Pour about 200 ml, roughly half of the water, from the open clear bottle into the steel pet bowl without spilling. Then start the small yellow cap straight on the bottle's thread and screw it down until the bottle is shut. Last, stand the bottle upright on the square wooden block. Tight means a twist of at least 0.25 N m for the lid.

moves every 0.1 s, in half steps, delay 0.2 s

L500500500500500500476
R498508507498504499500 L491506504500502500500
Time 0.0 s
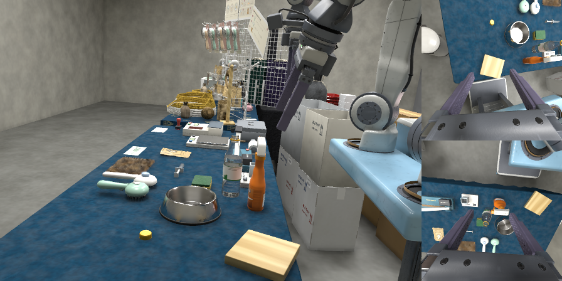C514 R566513529500600500490500401080e623445483 L537525419475592529513473595080e623446395

R490520519495508495500 L477516514498504500500
R482538534488516493500 L457532526498506499500
R475554546483522490500 L439546536496508499500
R471566555480528487500 L424558542494512500500
R468572562477532483500 L415566549494514500500
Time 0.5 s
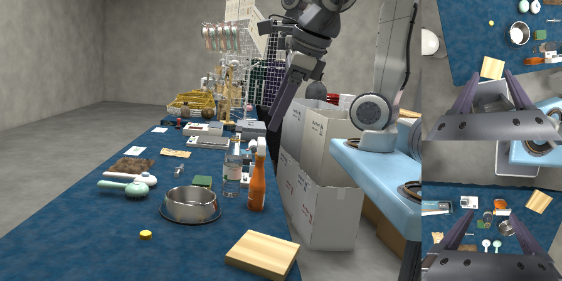C514 R564517532503600495484496401080e619444486 L532528421476593529515474595056e618445395

R466574560475534484500 L410572552494516500500
R467574558475536484500 L408574553494516500500
R468572554475536484500 L408576553492516500500
R468570552475534482500 L408576553492516500500
R469568547475534482500 L408578553492518500500
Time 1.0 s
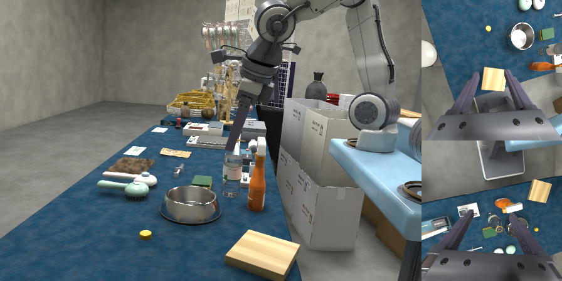C514 R558531544510597478462484409080e599448506 L516541431480594527524478595056e591446400

R468566543475534484500 L410578552492518500500
R469562539475536484500 L412580550492520500500
R470560537475536484500 L414582549491520498500
R471558532475536484500 L413584547491522498500
R472554528475534484500 L415586547489524499500
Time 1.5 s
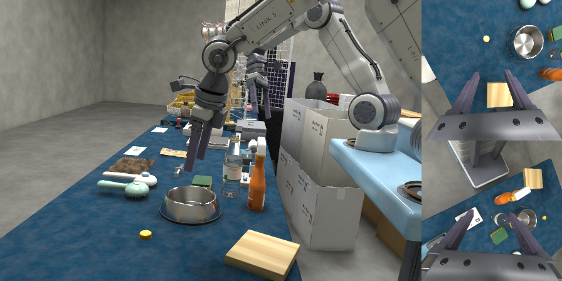C514 R550547554514588455435474429080e584462528 L494559443485596522538485591056e565457409

R473552523475534484500 L419588546489526499500
R474550519475534482500 L423592545487526499500
R475548517475536482500 L426596540485530500500
R474546513475536482500 L429600539485532500500
R475544508475536484500 L442598530485534498500
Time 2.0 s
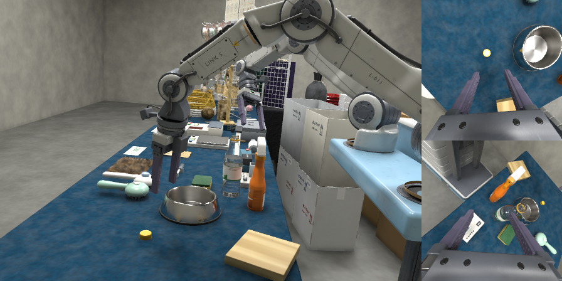C514 R544558560511576436416472453080e577480544 L477578453491598516554491584056e544477419

R477540506475536484500 L456590522485532500500
R478538502475534484500 L472572513487528499500
R479536499475534484500 L486552508490522501500
R478534495475536484500 L492532502494514500500
R480532493475536482500
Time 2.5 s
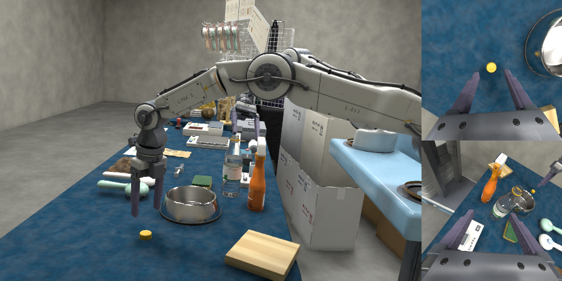C514 R539567562501562421404478482080e575498554 L466597458495600507572499570056e533505427

R481530488473536482500
R482528486473534482500
R483524484476534486500 L500500500
R485520481478530485500
R487516483482526488500
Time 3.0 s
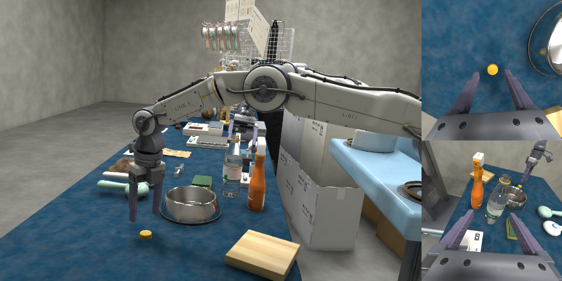C514 R535574559486546412401490511080e576510559 L466600458496600505575500566056e532511428

R491512488487520491500
R494506491492512494500
R499502496495506497500
hold
hold
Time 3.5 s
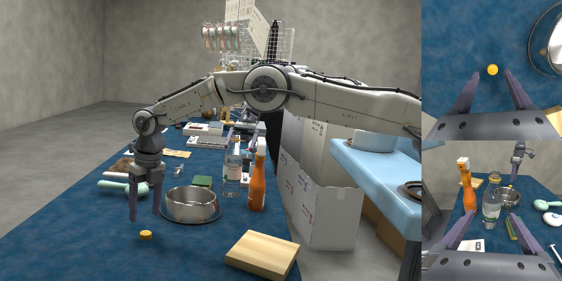C514 R532577557475538411404500527080e577512560 L466600458495600505575500566056e532511428

R500500500
hold
R499502496 L500502500
R497510486 L502510500
R494522475 L504520499
R488534462 L505532497500502500500
R485544448 L505542497
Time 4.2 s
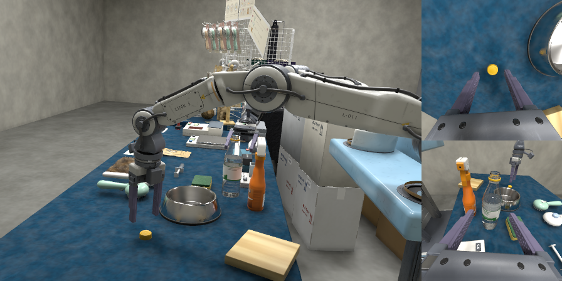C514 R532577556475537411404500527080e577512560 L466601458495600505575500566056e532511428

R482550439 L505546497
R480552431 L503542497
R482550430 L502536500
R483546432 L502528500
R485538442502500500500 L500520500
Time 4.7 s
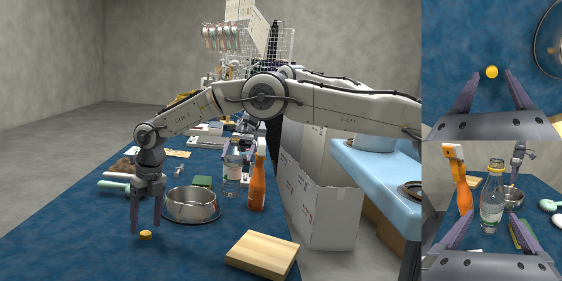C514 R529587545475537411404500527080e573512557 L467609458496600505575500566056e531515428

R485528450 L500512500
R489520464 L500506500
R492512475
R497506486
hold
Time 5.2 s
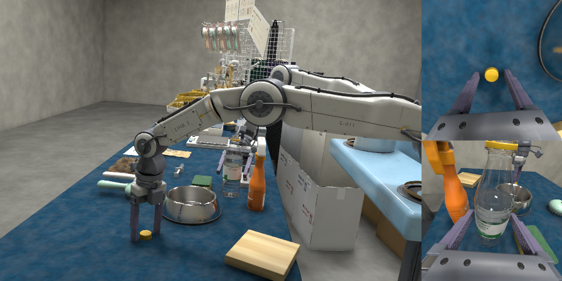C514 R526594533475538411404500527080e568512554 L467613458496600505575500566056e531518428

hold
R500500500500500500496 L500500500500500500496
hold
R500500500500500500496 L500500500500500500496
L500500500500500500496
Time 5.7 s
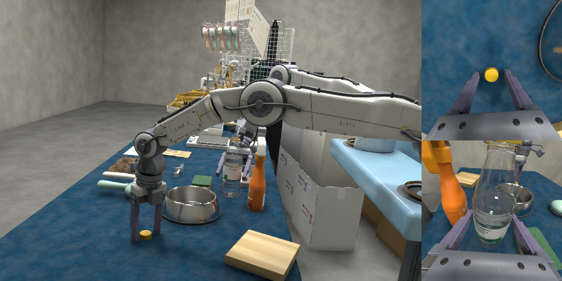C514 R525595531475538411404500527076e567512553 L467613458495600505575500566055e531518428

R500500500500500500496 L500500500500500500496
L500500500500500500496
R500498500500500500496 L500500500500500500496
L500500500500500500496
R500498500500500500496 L500500500500500500496
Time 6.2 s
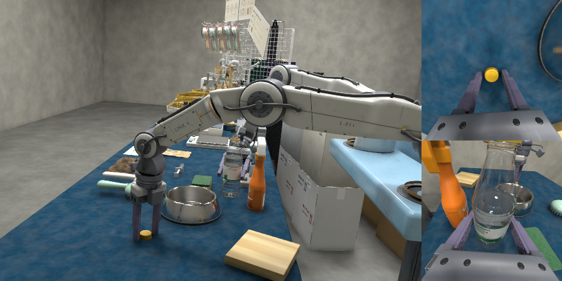C514 R525595531475538411404500527068e567512553 L467613458495600505575500566044e531518428

L500498500500500500496
R500500500500500500496 L500498500500500500496
L500498500500500500496
R500500500500500500496 L500500500500500500496
R500500500500500500505 L500500500500500500496
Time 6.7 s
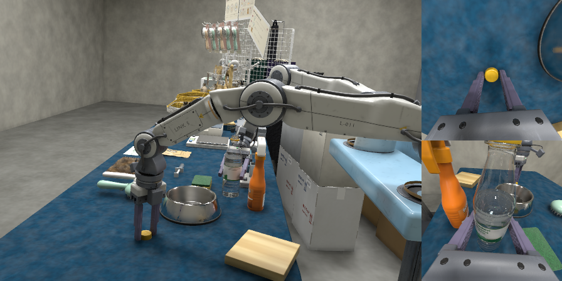C514 R525595531475538411404500527061e567512553 L467613458495600505575500566035e531518428

hold
R500500500500500500505 L500500500500500500496
hold
L500500500500500500505
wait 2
R500486500 L502480500
R500470498 L501456498
R499444496500496500500 L503422497
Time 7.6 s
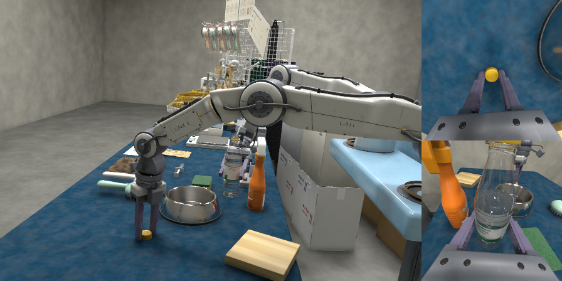C514 R525595531475538411404500527059e567512553 L467613458496600505575500566031e531518428

R496426493501492498500 L505402495
R496426491508486492500 L508382492
R495436487516482483500 L511372487
R495460487525480477500 L514366484
R493480487528482472500 L517366479
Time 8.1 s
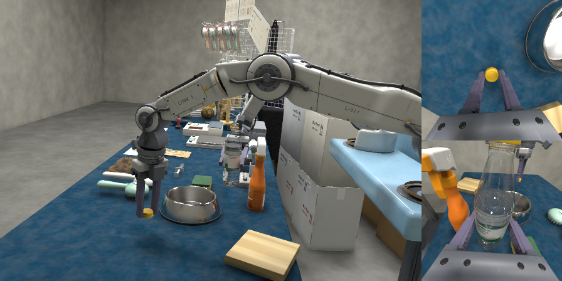C514 R525585530479539411403501523059e567503550 L468598457495600505575500566031e533505427

R493498489529484470500 L523366476
R496508491529486470500 L526368473
R496518491531488469500 L529368468
R496524493531488469500 L532372463
R497530495531488467500 L539374457
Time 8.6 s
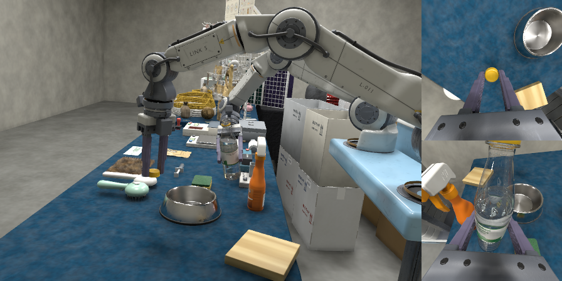C514 R523581527503560420403520512059e562494541 L472566452495600505575500566031e540485423

R499534496528488466500 L543378452
R501540498528490466500 L550384446
R501542498526490466500 L554392439
R502542500525492469500 L562404428
R504538501524492471500 L568418420
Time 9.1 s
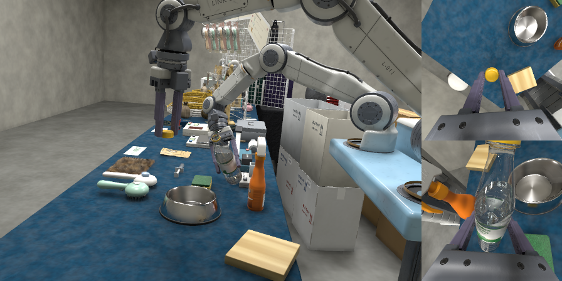C514 R523589526526573436409541510059e554496534 L481540442495600506575500566031e551468416

R505532503519494479500 L572444419
R503522503514496484500 L569468422
R500512502 L556492436
L541504452
R500500500 L524506471
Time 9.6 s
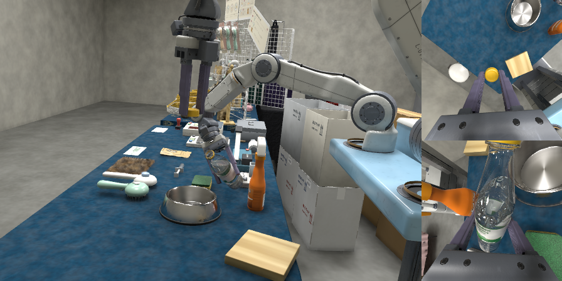C514 R524596526541575448417554513059e548504529 L494527427495600506575500566031e567455406

hold
hold
L502500500
hold
hold
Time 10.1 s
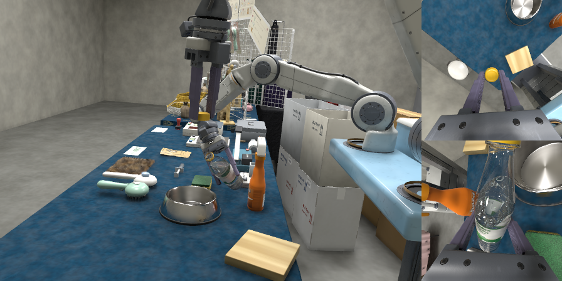C514 R524597526542575449418555513059e547505529 L499527421496600505575500566031e573452403

R502502501506500492500 L498498500
R503506503513500486500
R503514505522500480500
R506520507526500479500 L498500499
R506526507527500477500
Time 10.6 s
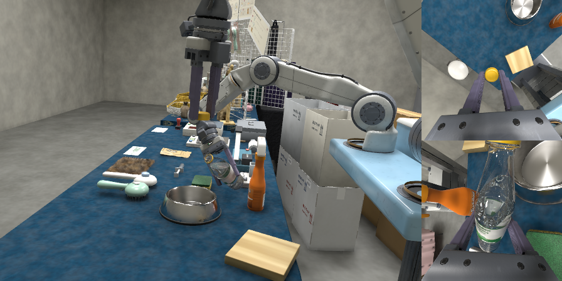C514 R524597527546575452421559516059e547506528 L499527421496600505575500566031e573452403

R508526508526500479500
R508526508522500480500
R509520510521500484500
R506516509517500485500
R506508507514500488500
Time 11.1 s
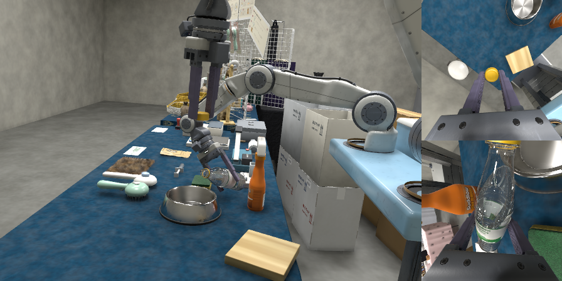C514 R526603528558574466431567527059e543512524 L499527421495600505575500566031e572452403

R503504505510500491500
R503500505509500494500
R503498503507500494500
R503496503507500494500
R503494503507500494500
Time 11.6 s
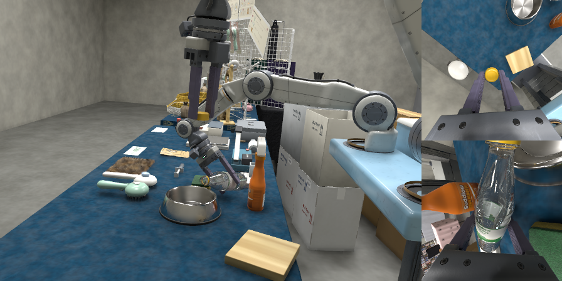C514 R527605530563572472436569534059e541517522 L499527421496600505575500566031e572452403

R500494502507500494500
R500494502505500495500
R500494502505498495500
R502492501
R502492501505500497500
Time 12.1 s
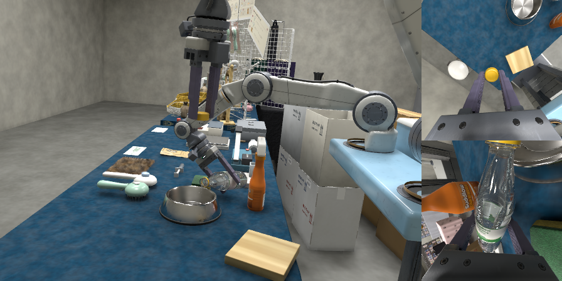C514 R527604530566571476439570537059e541518521 L499527421496600505575500566031e572452403

hold
R500494502503500497500
hold
R500496500503500497500
R500496500
